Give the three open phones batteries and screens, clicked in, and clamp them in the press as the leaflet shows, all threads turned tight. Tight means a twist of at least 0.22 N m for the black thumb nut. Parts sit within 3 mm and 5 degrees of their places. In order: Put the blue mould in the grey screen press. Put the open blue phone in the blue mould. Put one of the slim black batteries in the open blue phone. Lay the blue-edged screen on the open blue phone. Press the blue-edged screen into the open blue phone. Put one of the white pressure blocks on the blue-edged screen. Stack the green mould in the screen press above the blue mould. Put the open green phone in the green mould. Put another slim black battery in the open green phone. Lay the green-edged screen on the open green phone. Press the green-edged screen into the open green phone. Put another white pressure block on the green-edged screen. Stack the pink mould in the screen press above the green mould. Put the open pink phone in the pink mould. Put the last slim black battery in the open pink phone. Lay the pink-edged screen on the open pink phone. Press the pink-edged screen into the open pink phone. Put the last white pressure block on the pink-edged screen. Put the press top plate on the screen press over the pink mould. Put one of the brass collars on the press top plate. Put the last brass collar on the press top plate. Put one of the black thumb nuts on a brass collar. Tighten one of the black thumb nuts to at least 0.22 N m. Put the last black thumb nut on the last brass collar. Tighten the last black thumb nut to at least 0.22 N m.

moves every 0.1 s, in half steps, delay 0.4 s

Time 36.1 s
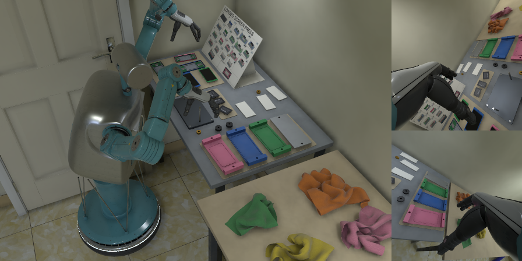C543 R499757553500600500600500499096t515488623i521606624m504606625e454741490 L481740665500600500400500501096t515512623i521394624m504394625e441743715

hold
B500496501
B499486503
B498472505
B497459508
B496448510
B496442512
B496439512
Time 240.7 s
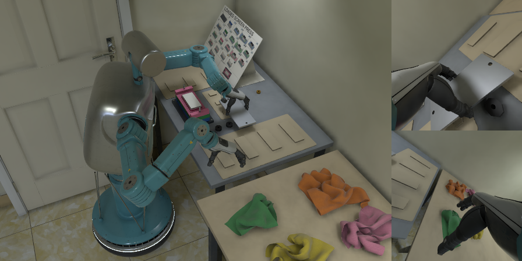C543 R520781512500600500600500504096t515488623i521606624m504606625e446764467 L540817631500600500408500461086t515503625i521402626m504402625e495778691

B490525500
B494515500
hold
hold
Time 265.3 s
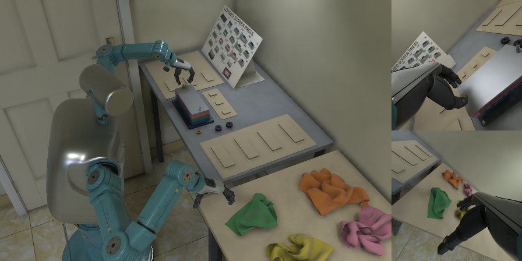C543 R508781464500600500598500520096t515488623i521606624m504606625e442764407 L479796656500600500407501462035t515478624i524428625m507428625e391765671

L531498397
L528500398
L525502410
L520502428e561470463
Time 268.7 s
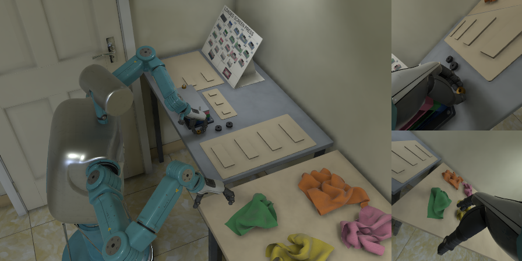C543 R508781464500600500598500520096t515488623i521606624m504606625e442763407 L496826602500600499407500462016t515469625i524438626m507438626e436760655

L500490500t500494498
L500484500t501492498
L500480500
L500476500i499505499
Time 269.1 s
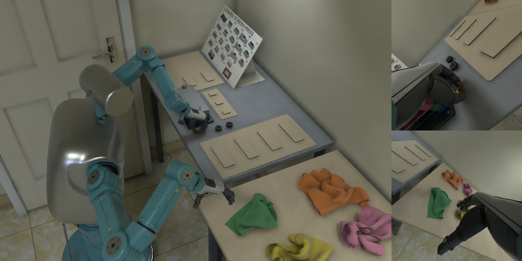C543 R508781464500600500598500520096t515488623i521606624m504606625e442763407 L495826602500600499407499462013t515467624i524438625m506438625e436760655

L500480500t501491498m500504499
hold
Lt501490497i499506498m500505498
hold
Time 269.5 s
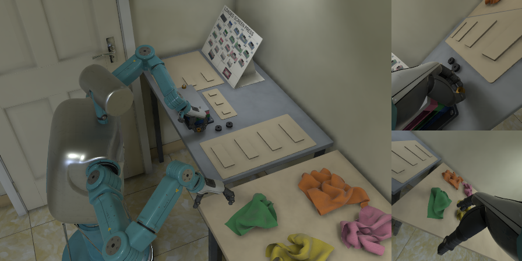C543 R508781464500600500598500520096t515488623i521606624m504606625e442763407 L495822602500600499407499462013t515467624i524438625m506438625e435758655

hold
L501480507m500505498
L502458514e484478505
L502442519t500489496e479472505
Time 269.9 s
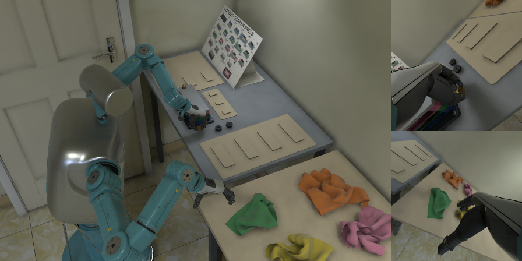C543 R508781464500600500598500520096t515488623i521606624m504606625e442763407 L495820602500600499407500462013t515467624i524439625m506438625e435757655

L501438521m500506498e476472508
L502438523e478476509
L502438523503500499500t501489497e476478508
L503442526e477478506
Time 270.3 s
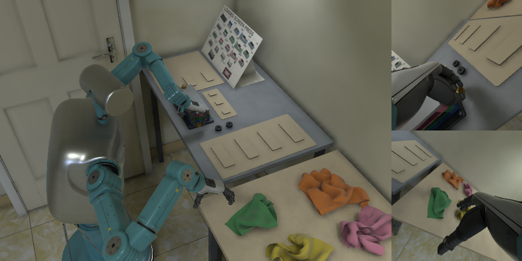C543 R508781464500600500598500520096t515488623i521606624m504606625e442764407 L496813605500600499407500462013t515467624i524439625m506438625e432754656

L502450528e478488509
L503466535500498500500e479500512
L505484540e474504516
L503504535
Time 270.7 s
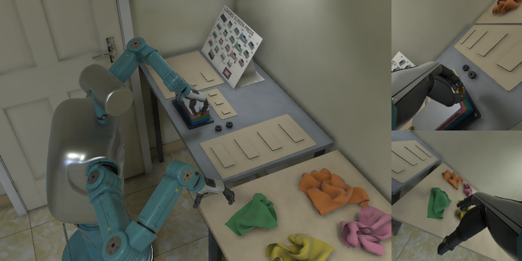C543 R508781464500600500598500520096t515488623i521606624m504606625e442763407 L496802609500600500407500462013t514467624i524439625m506439625e428750657

L502514523
L501512512
hold
hold
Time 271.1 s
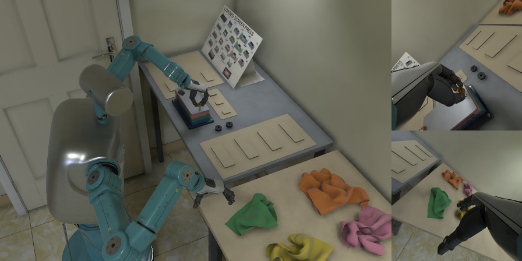C543 R508781464500600500598500520096t515488623i521606624m504606625e442764407 L497796616500600500408500461013t514467624i524439625m506439625e423749660

hold
L501504498
L501508498
L501508498
L501508498
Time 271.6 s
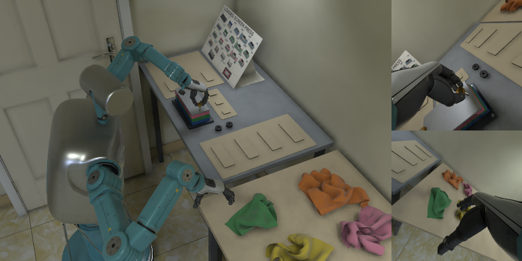C543 R508781464500600500598500520096t515488623i521606624m504606625e442764407 L497798619500600500408500461013t514467624i524439625m506439625e421751661

L500508500
L500508500
L500506500
L500506500
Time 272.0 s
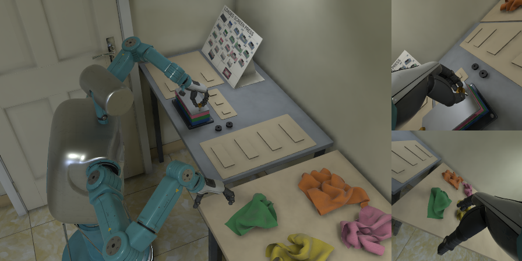C543 R508781464500600500598500520096t515488623i521606624m504606625e442764407 L497799618500600500408501461013t514467624i524439625m506439625e422751661

hold
hold
hold
L500508500
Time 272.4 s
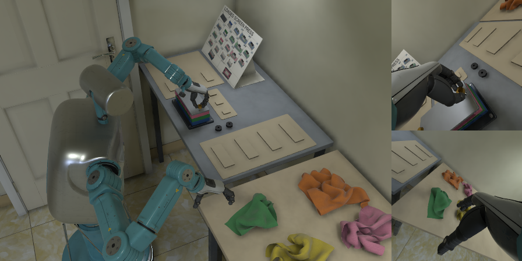C543 R508781464500600500598500520096t515488623i521606624m504606625e442764407 L497801618500600500408500461013t514467624i524439625m506439625e422752661

L500518500
L500522500499502502500
L498518499
L500510500500500500500
L500504500t502489497m500507497
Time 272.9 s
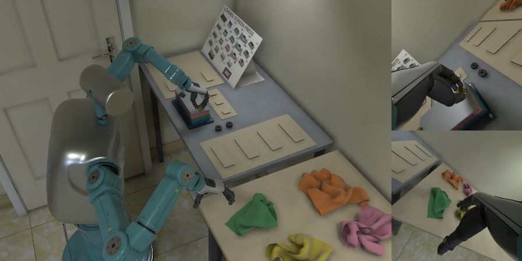C543 R508781464500600500598500520096t515488623i521606624m504606625e442764407 L497802618500600500408501461013t514467624i524439625m506439625e422753661

hold
hold
Lt501491498i499504499m500505498
Lt500497499i500501499m500502499
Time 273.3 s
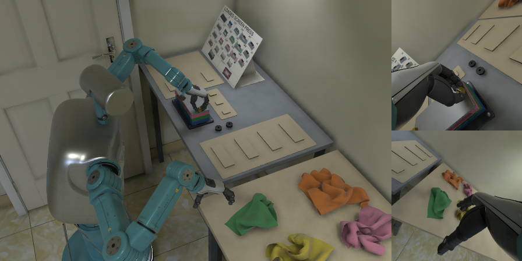C543 R508781464500600500598500520096t515488623i521606624m504606625e442764407 L497805618500600500408500462013t514467624i524439625m506439625e422754661

Lt500501500i500499500m500499500
Lt500501500i500499500m500498500
Lt500501500i500498500m500498500
Lt500502500i500498500m500498500
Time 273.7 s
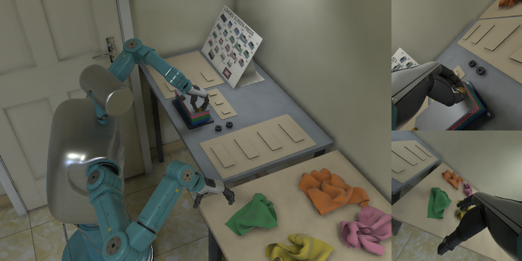C543 R508781464500600500598500520096t515488623i521606624m504606625e442764407 L497805618500600500408500462013t515467624i524439625m506439625e422754662

Lt500506500i500494500m500494500
Lt500508500i500492500m500492500
Lm500494500
hold
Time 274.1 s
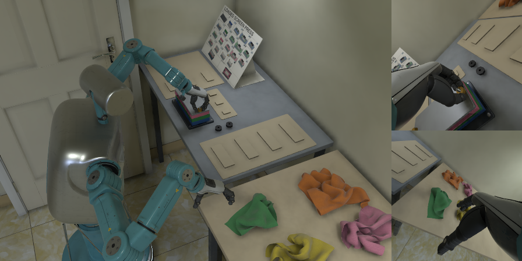C543 R508781464500600500598500520096t515488623i521606624m504606625e442764407 L497805618500600500408500462017t515469624i524437625m506437625e422754662

Li499499500
L500496500t500501500
L500490500
L500482500
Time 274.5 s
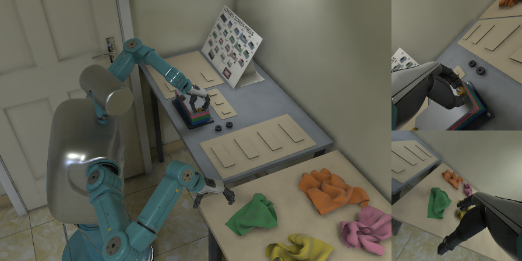C543 R508781464500600500598500520096t515488623i521606624m504606625e442764407 L497805618500600500408500462031t515476624i524429625m506429625e422754662

L500478500
L500474500
L500472500
L500482500
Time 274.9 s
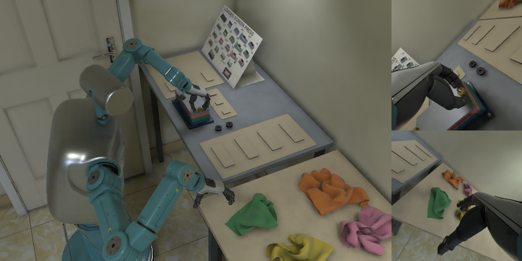C543 R508781464500600500598500520096t515488623i521606624m504606625e442764407 L497804618500600500408500462034t515477624i524428625m506429625e422754661

L500494500
hold
hold
L507490499500496500500t500506500i500495500m500494500
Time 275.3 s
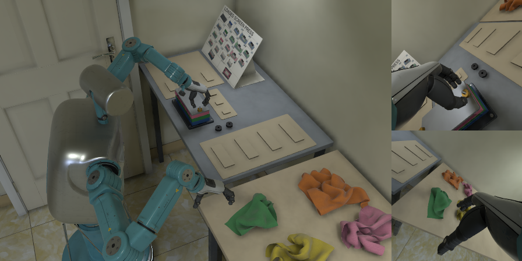C543 R508781464500600500598500520096t515488623i521606624m504606625e442764407 L497798618500600500408500462034t515477624i523428625m506429625e422752661

L515482496500492500500e512482488
L530486495500482500500e532480476
L544496493500472500500e548482466
L555512489500462500500e562488457
L559526489500456500500e569494447
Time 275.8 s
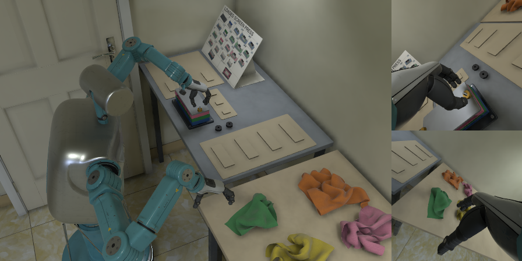C543 R508781464500600500598500520096t515488623i521606624m504606625e442764407 L498797618500600500408500460039t515480624i523426625m506425625e422751661

L562542488501452498500
L563552489501448498500
L566554488501446498500
L564556487501444498500
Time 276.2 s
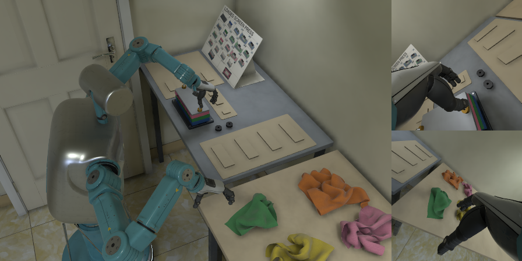C543 R508781464500600500598500520096t515488623i521606624m504606625e442763407 L507797616499600500419499441045t515483624i524423625m506423625e432747654

L559554489501448498500
L551546492501456498500
L539534493500468500500
L528524494500478500500
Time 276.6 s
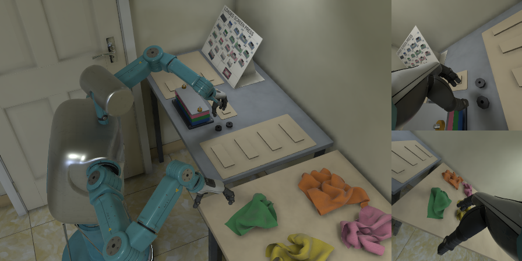C543 R508781464500600500598500520096t515488623i521606624m504606625e443764407 L523809614500600500452499412045t515483624i524423625m506423625e452753635

L514514498
Le503498490
L500500500501500498500
hold
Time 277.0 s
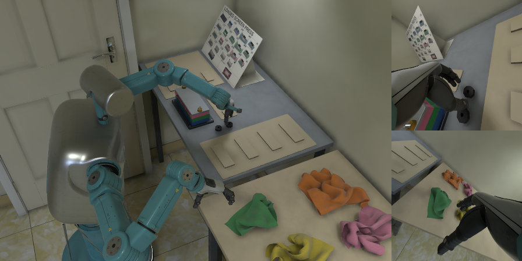C543 R508781464500600500598500520096t515488623i521606624m504606625e443764407 L531817612499600499475499403045t515483624i524423625m506423625e460759624

hold
hold
hold
hold
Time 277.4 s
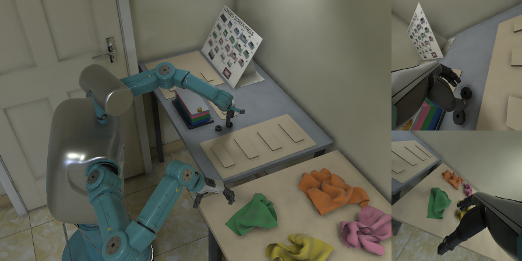C543 R508781464500600500598500520096t515488623i521606624m504606625e442763407 L532818612500600500478500402045t515483624i524423625m506423625e461760620

L502498501
hold
L500500500
hold
hold
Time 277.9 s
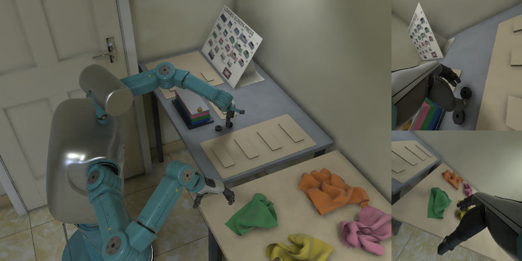C543 R508781464500600500598500520096t515488623i521606624m504606625e442763407 L532818612500600500478500403045t515483624i524423625m506423625e461760620

L498518504500498500500
L499534506500496500500
L500538504502496501500
L500530500
L500518500500498500500
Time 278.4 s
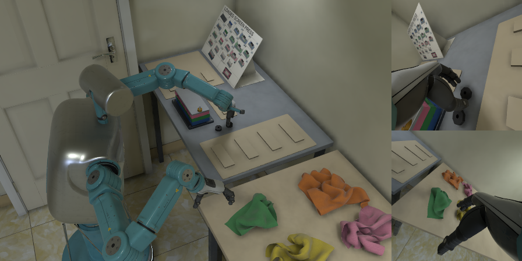C543 R508781464500600500598500520096t515488623i521606624m504606625e442763407 L532818612500600500478500403045t515483624i524423625m506423625e461760620

hold
hold
hold
Lt500493500i500505500m500505500
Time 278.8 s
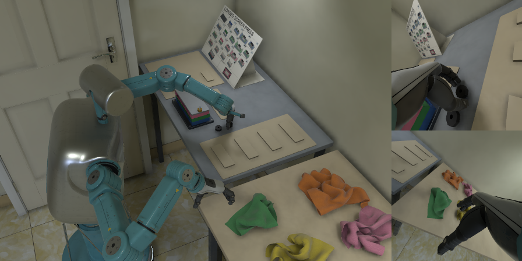C543 R508781464500600500598500520096t515488623i521606624m504606625e442763407 L532824613500600500480500402045t515483624i524423625m506423625e462764619

Lt500488500i500510500m500510500
Lt500488500i500511500m500511500
Lt500494500
Lt501497499i500500499m500499500
Lt502488496i499503498m500501498
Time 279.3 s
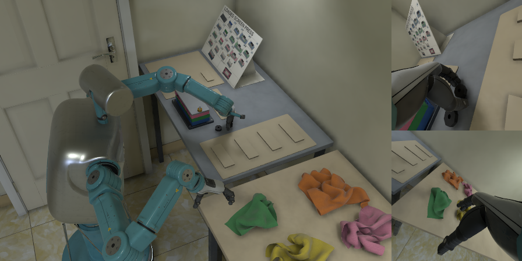C543 R508781464500600500598500520096t515488623i521606624m504606625e442763407 L532825613500600500481500402042t515482624i524425625m506424625e462764619

Lt503481494i499507498m500505497
Lt502484495i499509498
L500498500t501488497i499510498m500507498
L500496500t501491498i499509498m500505499
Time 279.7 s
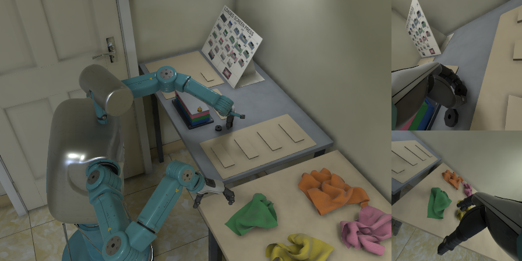C543 R508781464500600500598500520096t515488623i521606624m504606625e442763407 L532825613500600500481500402027t514475625i524432625m506432625e462764619

L500490500
L500484500i499507499
L500480500
L501478498
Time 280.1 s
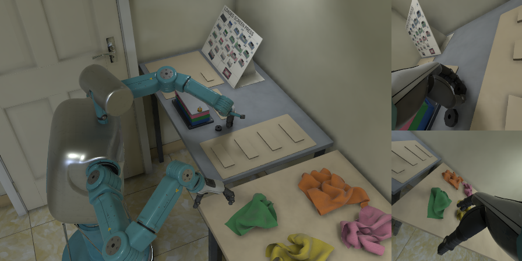C543 R508781464500600500598500520096t515488623i521606624m504606625e442763407 L532825613500600500481500402025t515471623i524430625m506432624e462764619

L501480498
hold
hold
hold
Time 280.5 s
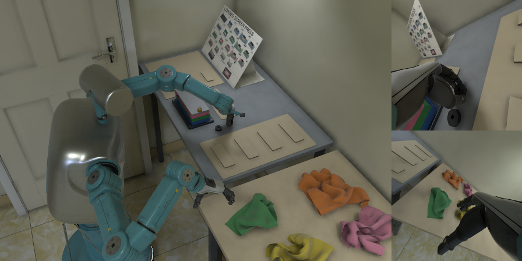C543 R508781464500600500598500520096t515488623i521606624m504606625e442763407 L532822613500600500481500402025t515472624i524431625m506432625e462763619

hold
hold
L498502499
hold
hold
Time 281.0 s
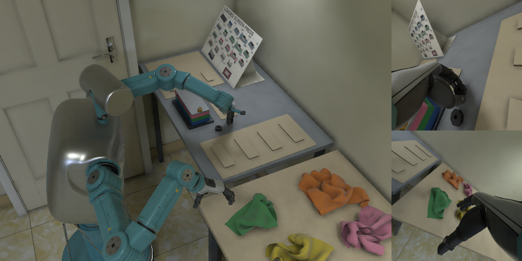C543 R508781464500600500598500520096t515488623i521606624m504606625e442763407 L532820613500600500481500402025t515472624i524431625m506432625e461762619

hold
L495484506500498500500
L486470515500494500500
L474460525500490500500
L463458533500488500500e480466537
L459458538500486500500
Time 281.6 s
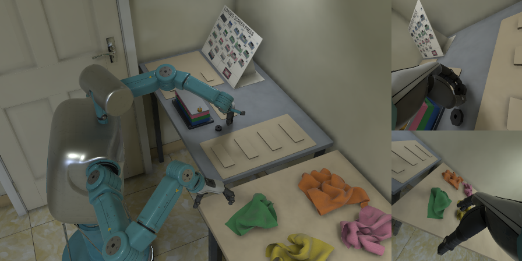C543 R508781464500600500598500520096t515488623i521606624m504606625e442763407 L532820613500600500481500402025t515472624i524431625m506432625e461761620

L458460539499486502500t503488497i498508498
L458462539499484502500t503489498
L458464539500484500500
L455468540500486500500t502488497e468464533
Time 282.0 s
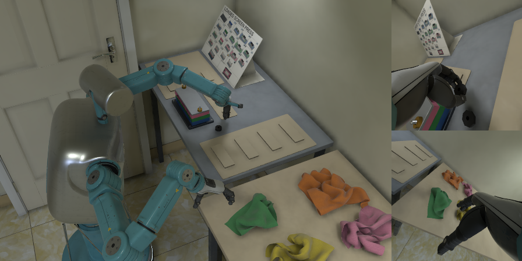C543 R508781464500600500598500520096t515488623i521606624m504606625e442764407 L526812619500600500488500401025t515472624i524431625m506432625e457755628

L454472542499486502500t501489497m500503499e464462531
L453478546499484502500e465472534
L450484547499484502500e462474532
L450488547502486501500e462478532
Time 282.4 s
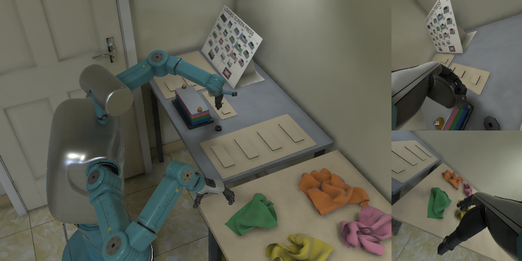C543 R508781464500600500598500520096t515488623i521606624m504606625e442764407 L517804627501600500499500400025t516473624i523431625m506433624e450750636

L451486545502486501500t501488497m500504499e462484532
L450490547499484502500t501489497
L450488547500484500500
L450490547500486500500
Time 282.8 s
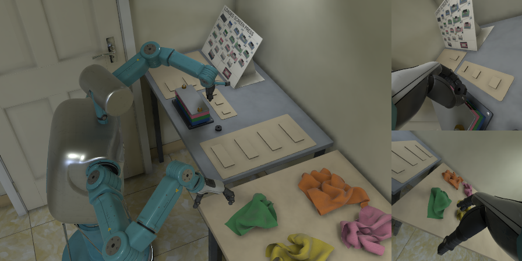C543 R508781464500600500598500520096t515488623i521606624m504606625e442764407 L508800635500600499509499400025t515472624i523431625m506433625e444745641

L450490547500486500500
L450494547499484502500
L450494547501484503500
L450496547502486501500
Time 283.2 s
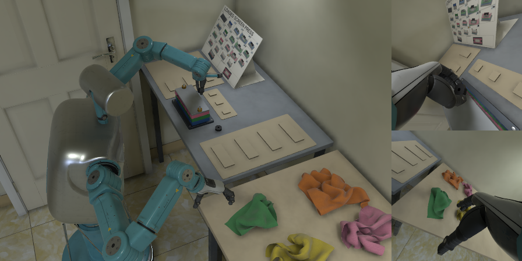C543 R508781464500600500598500520096t515488623i521606624m504606625e442764407 L497797645500600500519500402025t515472624i523431625m506433625e435743649

L453500546500486500500
L462506537500490500500
L474510525500494500500e476504513
L487508513500496500500
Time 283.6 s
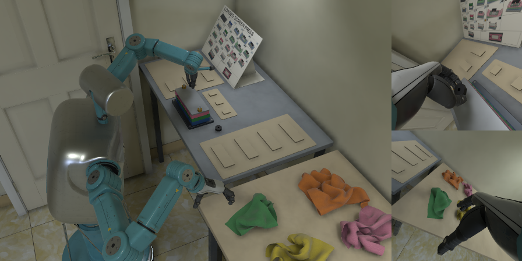C543 R508781464500600500598500520096t515488623i521606624m504606625e442764407 L486796655500600500530500405025t515472624i523431625m506433625e426744656

L496502504
hold
hold
L499504497501500503500
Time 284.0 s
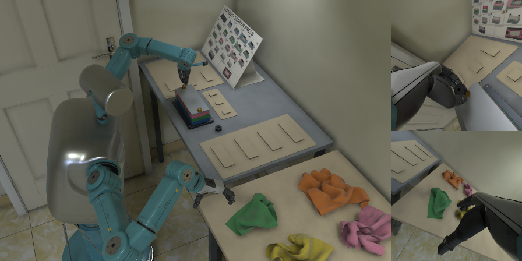C543 R508781464500600500598500520096t515488623i521606624m504606625e442764407 L478797663500600500537500407025t515472624i523431625m506433625e418746661

L499510497
L499510497
L500508500
L500506500
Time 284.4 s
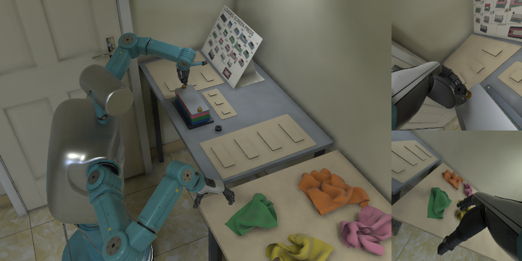C543 R508781464500600500598500520096t515488623i521606624m504606625e442764407 L478797663500600500538500408025t515472624i523431625m506433625e418746661

L500508500
L500506500
L500506500
hold
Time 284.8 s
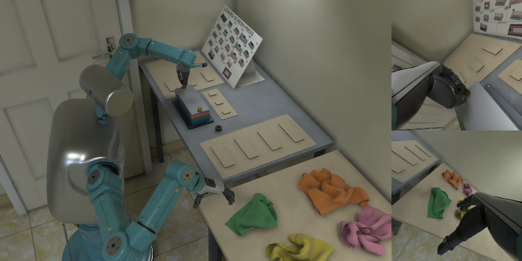C543 R508781464500600500598500520096t515488623i521606624m504606625e442764407 L477799663499600500538500408025t515472624i523431625m506433625e419747661

hold
hold
L498504499
L500508500
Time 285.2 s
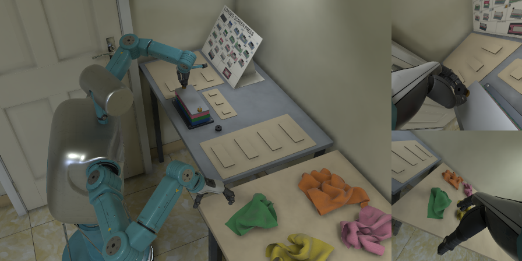C543 R508781464500600500598500520096t515488623i521606624m504606625e442764407 L477800663499600500538500408025t515472624i523431625m506433625e419747661

L500506500
L500502500t501488497i500508498
Lt501486496i500509497m500505498
Lt501484495i499510497
L500502500500504500500t501486497i499509498
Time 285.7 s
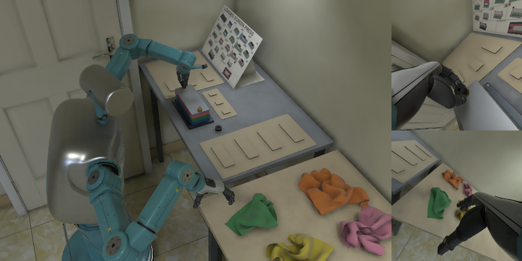C543 R508781464500600500598500520096t515488623i521606624m504606625e442764407 L477801663499600500538500408025t515472624i523431625m506433625e419748661

L499502502500524500500t501490497i499507498m500503499
L501502503500548500500t501489497i499508498
L500502504498578499500t501487496m500504499
L501502503498602499500t502484496i498509498m500505499e412528532
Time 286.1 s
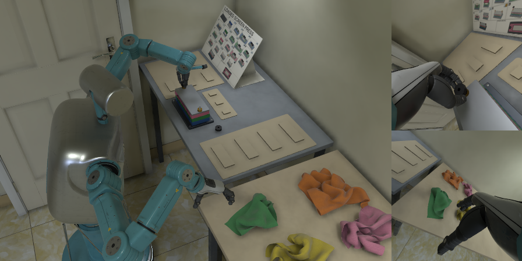C543 R508781464500600500598500520096t515488623i521606624m504606625e442764407 L477801663499600500538500408025t515472624i524432625m506433624e419748661

L500502500498614499500t503483495m500506498e403550532
L500500500500616500500
L500500500500616500500
L500500500500618500500
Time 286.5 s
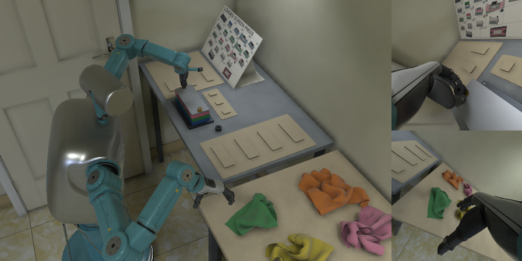C543 R508781463500600500598500520096t515488623i521606624m504606625e442764407 L477801663499600500506500400025t514473624i524432625m506433624e411750665

L500500500498614499500
L501502498498612499500
L501502498500608500500
L501500498500606500500
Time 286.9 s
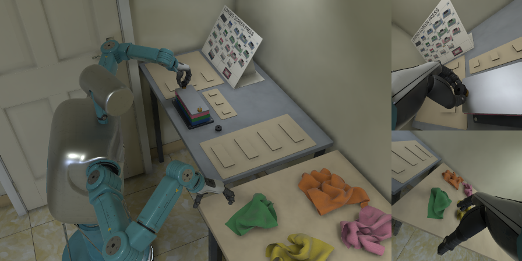C543 R508781464500600500598500520096t515488623i521606624m504606625e442764407 L477801663499600500423499436025t514472624i523431625m506433624e388765671

L501500498499608502500
L499500497499610502500e557464497
L499500497499612502500
L499500497499614502500e597458485
